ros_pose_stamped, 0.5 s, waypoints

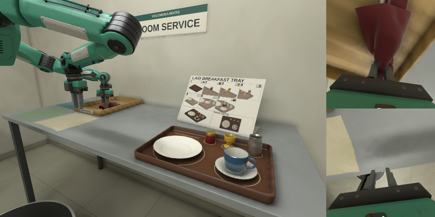R 290 -246 141, 0 -1 -100, -1 -100 1, 30. L 629 -32 38, -8 -2 -100, 23 -97 0, 18. Base. Camera -182 -993 335, 83 49 -25, 51 -86 0
right_pose: {position: {x: 0.2896, y: -0.2458, z: 0.1414}, orientation: {x: 1.000, y: -0.003, z: 0.000, w: 0.005}}
right_gripper: {position: 0.0303}
left_pose: {position: {x: 0.6294, y: -0.0321, z: 0.0379}, orientation: {x: 0.992, y: 0.117, z: -0.041, w: 0.006}}
left_gripper: {position: 0.0175}
base: {forward: 0.0000, left: 0.0000, turn_left: 0.000}

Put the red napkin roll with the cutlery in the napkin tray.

right_pose: {position: {x: 0.2901, y: -0.2458, z: 0.1412}, orientation: {x: 1.000, y: -0.003, z: 0.000, w: 0.005}}
left_pose: {position: {x: 0.6297, y: -0.0393, z: 0.0299}, orientation: {x: 0.990, y: 0.142, z: -0.017, w: 0.004}}
left_gripper: {position: 0.0147}
base: {forward: 0.0001, left: -0.0002, turn_left: 0.000}
